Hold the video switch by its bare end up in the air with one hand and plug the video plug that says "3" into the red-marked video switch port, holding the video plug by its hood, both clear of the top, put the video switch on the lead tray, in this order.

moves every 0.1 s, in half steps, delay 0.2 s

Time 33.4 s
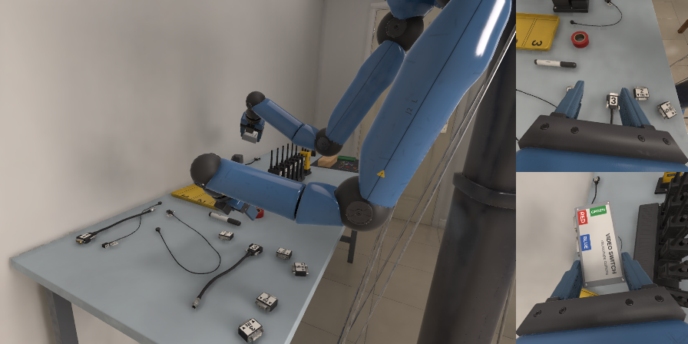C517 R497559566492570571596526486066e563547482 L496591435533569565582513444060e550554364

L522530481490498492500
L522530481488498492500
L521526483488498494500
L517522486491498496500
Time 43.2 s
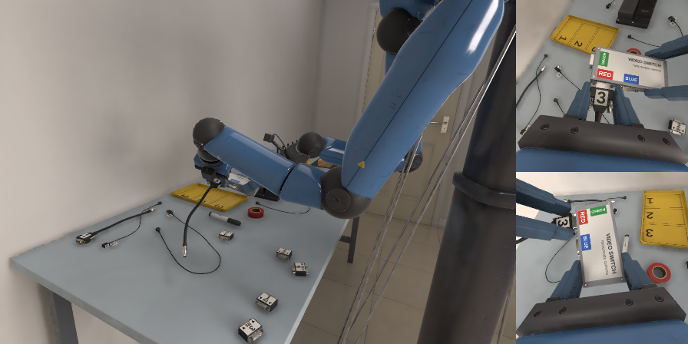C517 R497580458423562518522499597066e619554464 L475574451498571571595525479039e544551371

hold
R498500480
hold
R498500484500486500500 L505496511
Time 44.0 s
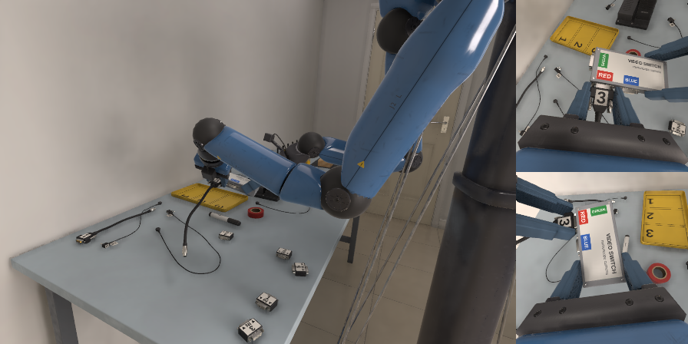C517 R497580458423562518522499598066e619554464 L475574451498570571595524478039e544551371

R502498502500502502500 L500500498
L500500498
R500498502
hold
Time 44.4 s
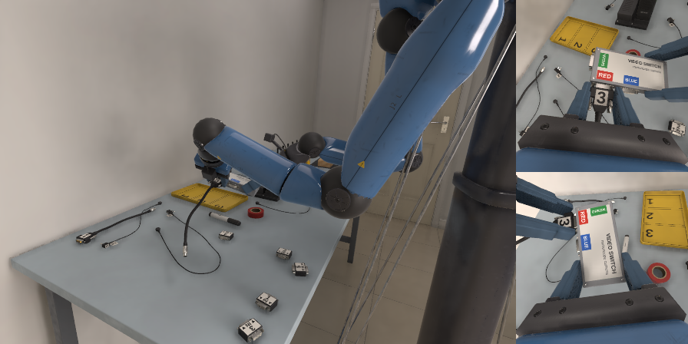C517 R497580458423561518522499597066e619554464 L475574451498570571594524478039e544551371

hold
hold
R502498502500500500500 L500500498500500500513
R502498500
L500498500
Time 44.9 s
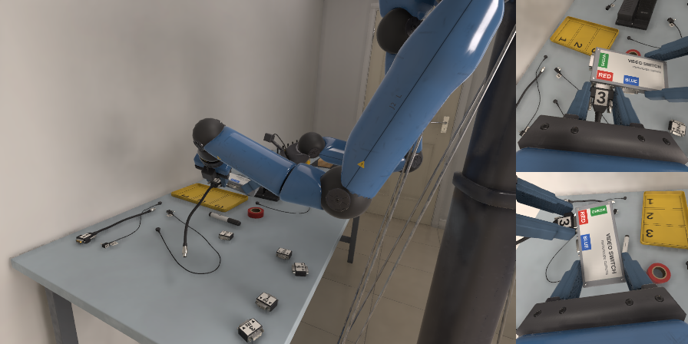C517 R497580458423561518522499598066e619554464 L475574451498570571595525478039e544551371

hold
hold
L501496496
L500482480
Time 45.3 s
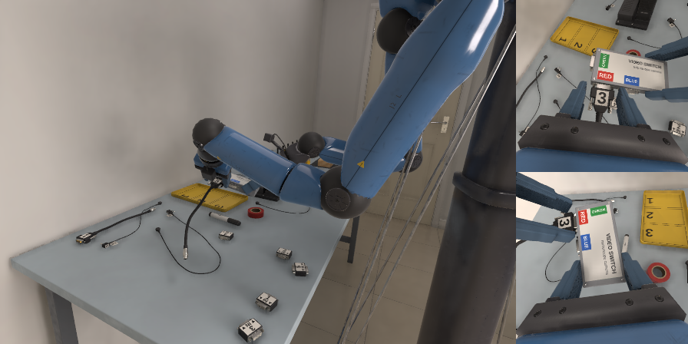C517 R497580458424562518522499598066e619554464 L475574451498570571595524479052e544551371

R500496500498498502500 L496468462500498502500
L485458452499496504500
L474456450497494507500
R500498500500502502500 L470464460498494509500
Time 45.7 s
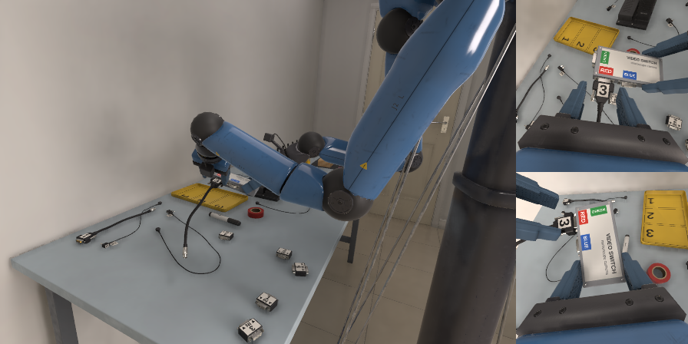C517 R497580458423562517521499598066e619554464 L474569446496570571595526480052e544551369

L471476472499494506500
L480488484499496504500
hold
L500498500
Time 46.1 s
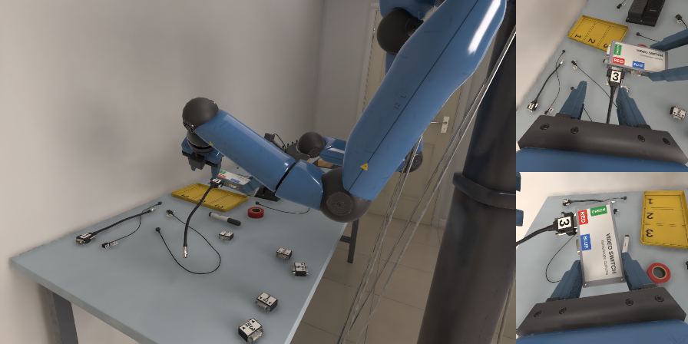C517 R497580458423562518522499598066e619554464 L468562437490570570594530484052e542551367

hold
hold
hold
R484502518498506500500
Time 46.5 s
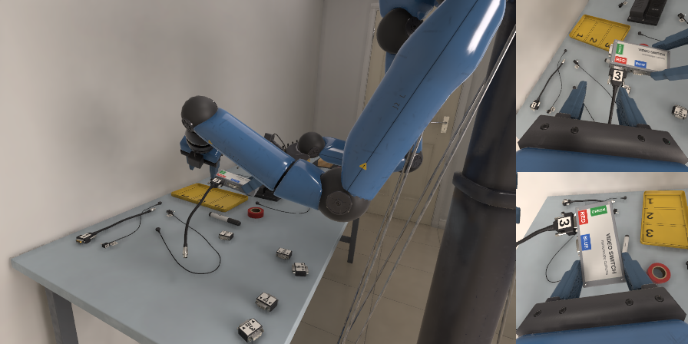C517 R497580458423562518522499598066e619554464 L467562437489571570594531484052e542551367

R464508539497514497500
R449510557496520493500
R440510571496524493500
R436506582496528493500
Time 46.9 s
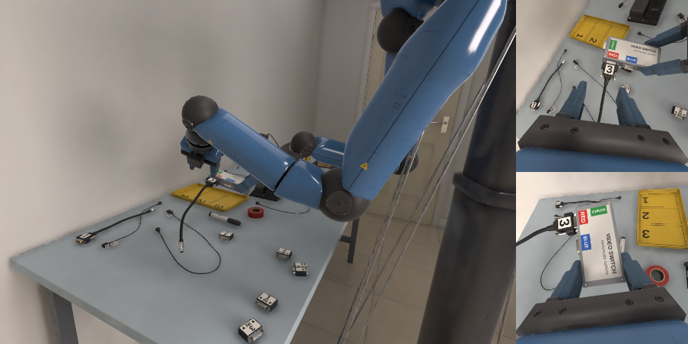C517 R492582464426564522529500596066e615555462 L467562437489571570594531484052e542551367

R439502592494528493500
R447496600494528493500
R454492605494528491500
R461488607494528491500
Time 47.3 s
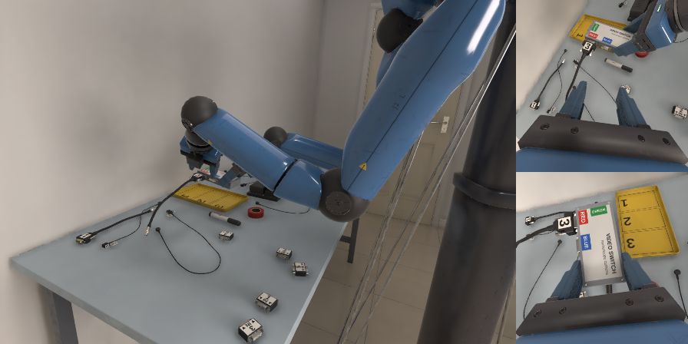C517 R478583482437570533547501588066e596557459 L467562437489571570594531484052e542551367

R469488607494528491500
R478496601494524493500
R484506592495520495500
R495532569495516497500
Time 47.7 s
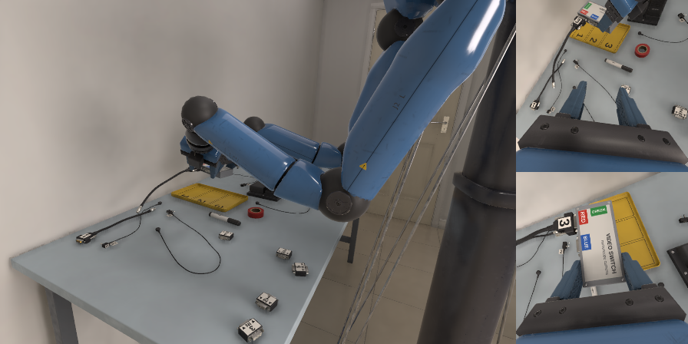C517 R470582506450576541565501576066e577555463 L467562437489571570594531484052e542551367

R503558549498510498500
R511580530500506500500
R515588519
R518586514
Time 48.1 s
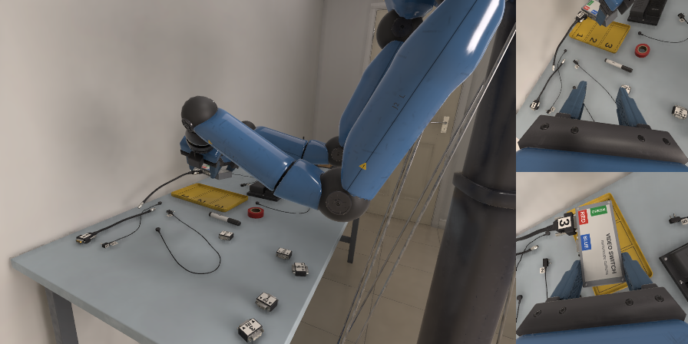C517 R468592520457579543572501569066e569552469 L467562437489571570594531484052e542551367

R517576513
R514562507
R511548504
R509534502
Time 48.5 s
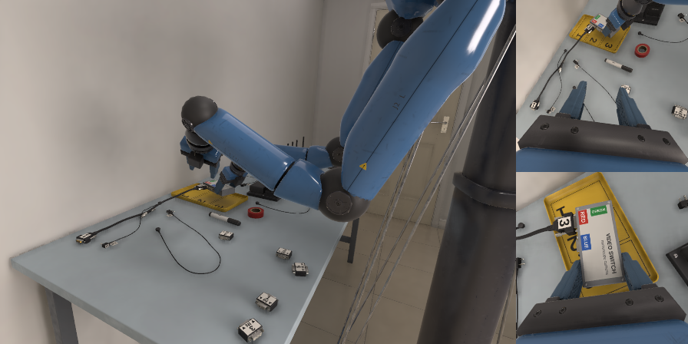C517 R471610524457579544573501569066e570553469 L467562437489571570594531484052e542551367

R504524501
R502516500
R502508498
R502504498
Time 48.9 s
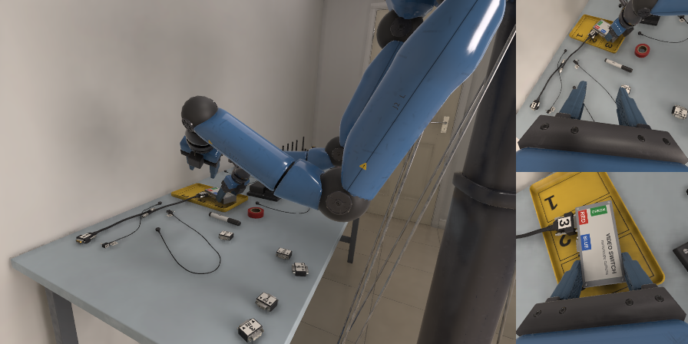C517 R473617524457579544573501569066e570552470 L467562437489571570594531484052e542551367

hold
hold
hold
R500498500
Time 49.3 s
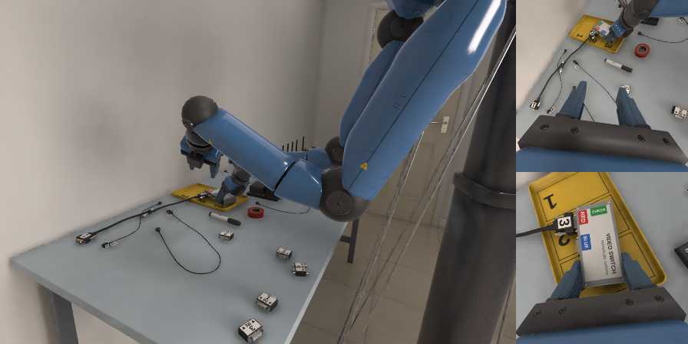C517 R473618524457579544573501569066e570552470 L467562437489571570594531484052e542551367

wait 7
R500500500500500500512
hold
hold
hold
hold
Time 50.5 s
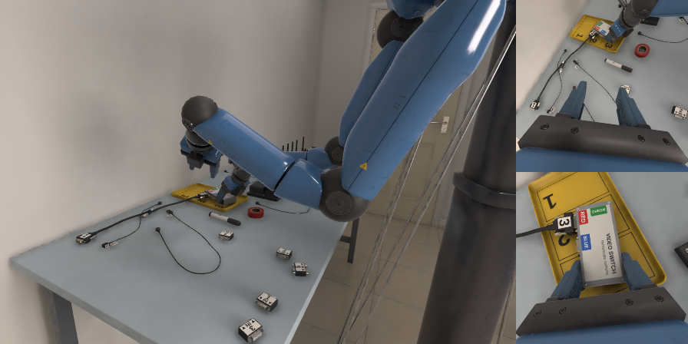C517 R473618524457579543573501569066e570552470 L467562437489571570594531484052e542551367

hold
R502494498
R507478494
R510460490
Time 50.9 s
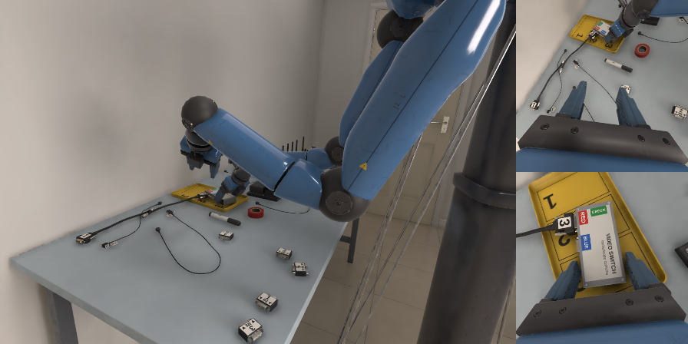C517 R473618524457579544573501569078e570552470 L467562437489571570594531484052e542551367

R513444487
R515430484
R516422482500500498500
R516418482
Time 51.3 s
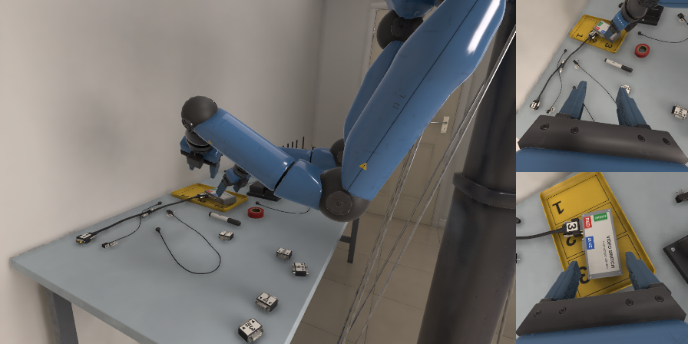C517 R475608522457579544573502569078e574554468 L467562437489571570594531484052e542551367

R516420482
R515430484
R511446487
R508462492
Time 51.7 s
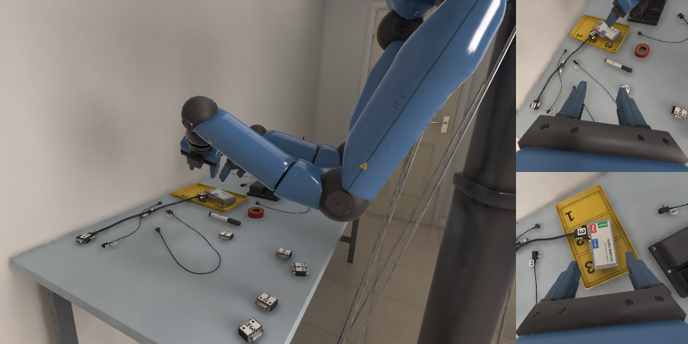C517 R479590518458579544573501569078e578555466 L467562437489571570594531484052e542551367

R505480497
hold
hold
hold
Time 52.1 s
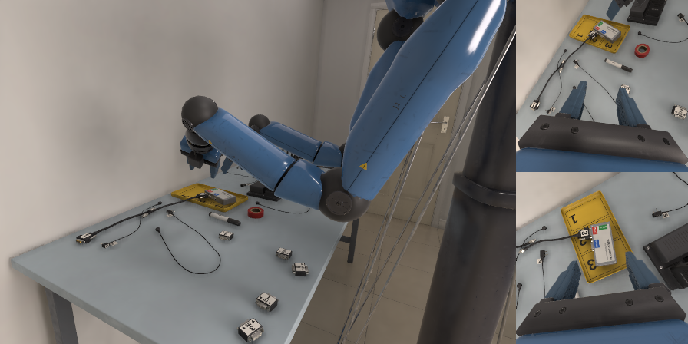C517 R480584516458580543573501569078e579555465 L467562437489571570594531484052e542551367

hold
hold
hold
hold
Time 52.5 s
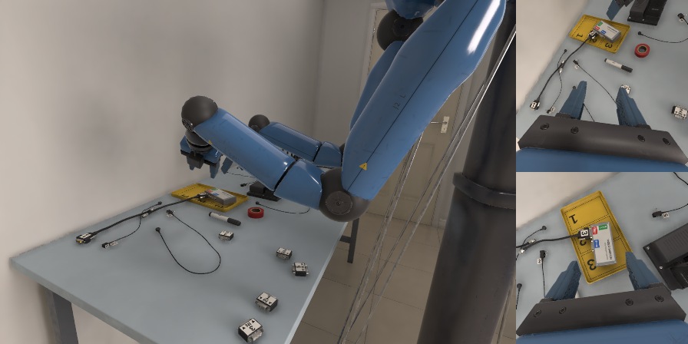C517 R480584516458580543573501569078e579555466 L467562437489571570594531484052e542551367

hold
hold
hold
